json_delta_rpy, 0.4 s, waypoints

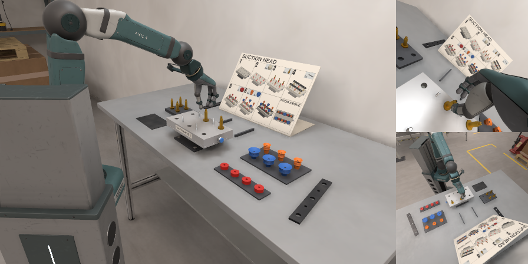R 385 -366 142, 0 0 -100, 64 -77 0, 24, tips 15 28 124, 24 66 125, 7 66 125. Base. Camera -639 -385 511, 90 4 -43, 4 -100 -1

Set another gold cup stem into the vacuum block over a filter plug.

{"arm": {"position": {"x": 152.4, "y": 55.0, "z": -1.7}, "rotation": {"roll": 0.0, "pitch": -0.1, "yaw": 15.4}, "thumb": {"thumb_x": 0.2, "thumb_y": -0.7, "thumb_z": 0.1}, "middle": {"middle_x": 0.0, "middle_y": 0.3, "middle_z": 0.0}}, "base": {"forward": 0.2, "left": 0.0, "turn_left": 0.0}}
